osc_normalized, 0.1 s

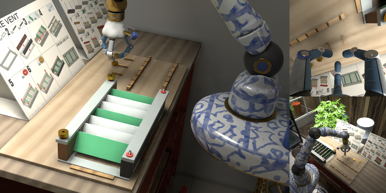R 557 -120 98, -1 0 -100, 82 58 -1, 29, tips 0 -23 133, 19 11 132, -20 11 133. Camera 147 1092 707, 19 -84 -51, -96 -28 9

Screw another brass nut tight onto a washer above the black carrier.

[0.043, -0.148, -0.044, 0.001, -0.001, 0.267, 0.60, 0.000, 0.000, 0.000, 0.000, 0.000, 0.000, 0.000, 0.000, 0.000]
